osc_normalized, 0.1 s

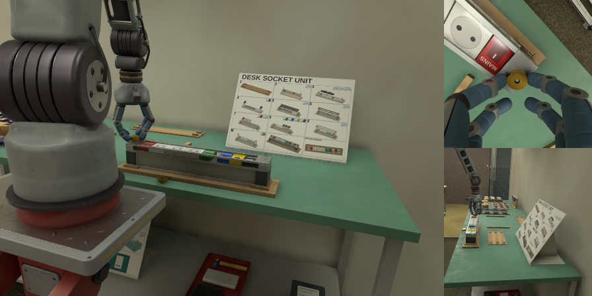R 637 108 99, 5 5 -100, -69 73 0, 23, tips 18 -20 147, 18 19 147, -18 16 146, -18 -16 146. Base. Camera -65 -368 322, 91 27 -30, 30 -95 4

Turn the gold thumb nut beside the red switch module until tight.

[0.008, -0.021, 0.000, 0.000, 0.001, -0.323, 0.93, 0.000, 0.038, -0.018, 0.000, -0.052, -0.025, 0.000, -0.052, -0.023, 0.000, 0.052, -0.023, 0.000, 0.000, 0.000]
